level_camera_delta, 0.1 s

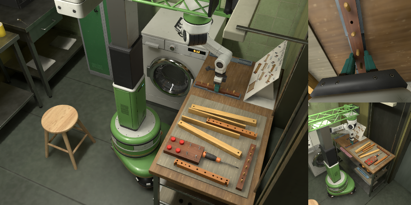R 413 1422 1445, 1 100 -1, 41 0 91, 29. Base. Camera 2311, -1 73 68, 100 1 0

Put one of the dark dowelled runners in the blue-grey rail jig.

R499501500501500502513 B500500500
